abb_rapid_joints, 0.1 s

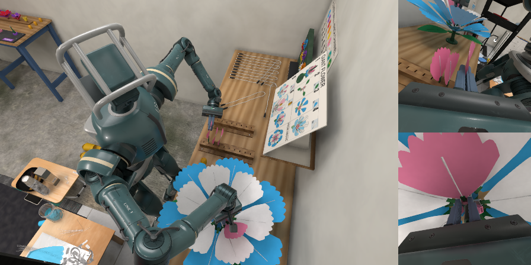R joints 108 34 -125 105 -89 66 116, 462 -180 950, 10 -11 -99, -74 -67 0, 16. L joints 35 91 -83 109 -6 55 -127, 282 265 932, 12 -95 -27, -98 -16 12, 1. Torso joints 443. Base. Camera 453 -434 1877, -19 56 -81, 96 28 -3
T_ROB_R: MoveAbsJ [108.3,34.3,-125.3,105.1,-89.0,66.1,115.5], vmax, fine, tool0;
T_ROB_R: g_MoveTo 16.0;
T_ROB_L: MoveAbsJ [34.6,90.6,-82.6,109.0,-6.2,55.1,-127.1], vmax, fine, tool0;
T_ROB_L: g_MoveTo 1.5;
Set_torso [442.9];
Set_base [0.0,0.0,0.0];

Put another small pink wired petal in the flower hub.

T_ROB_R: MoveAbsJ [109.3,34.4,-124.5,105.8,-88.1,67.2,115.2], vmax, fine, tool0;
T_ROB_L: MoveAbsJ [36.7,91.9,-79.4,113.9,-8.0,54.0,-116.2], vmax, fine, tool0;
T_ROB_L: g_MoveTo 0.0;
Set_base [-0.1,0.0,0.0];
